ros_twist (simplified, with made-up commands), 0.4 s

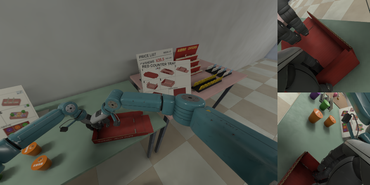R 441 162 917, 10 -2 -99, -2 100 -3, 26, tips 15 25 125, 21 66 125, 4 67 126. L 474 237 825, -1 13 -99, -8 99 13, 4, tips 15 -40 122, 20 -59 124, 4 -59 124. Base. Camera 148 -8 1387, 77 -7 -64, -9 -100 0

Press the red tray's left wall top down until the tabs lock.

right_twist: {linear: {x: -0.019, y: 0.061, z: -0.016}, angular: {x: -0.03, y: -0.11, z: 0.09}}
right_gripper: {position: 0.020}
right_thumb: {thumb_x: 0.000, thumb_y: 0.010, thumb_z: 0.000}
right_index: {index_x: 0.000, index_y: 0.002, index_z: -0.001}
right_middle: {middle_x: -0.002, middle_y: -0.002, middle_z: -0.001}
left_twist: {linear: {x: 0.000, y: 0.000, z: 0.000}, angular: {x: 0.00, y: 0.00, z: 0.00}}
left_gripper: {position: 0.000}
left_thumb: {thumb_x: 0.000, thumb_y: 0.000, thumb_z: 0.000}
left_index: {index_x: 0.000, index_y: 0.000, index_z: 0.000}
left_middle: {middle_x: 0.000, middle_y: 0.000, middle_z: 0.000}
cmd_vel: {linear: {x: 0.000, y: 0.000}, angular: {z: 0.000}}
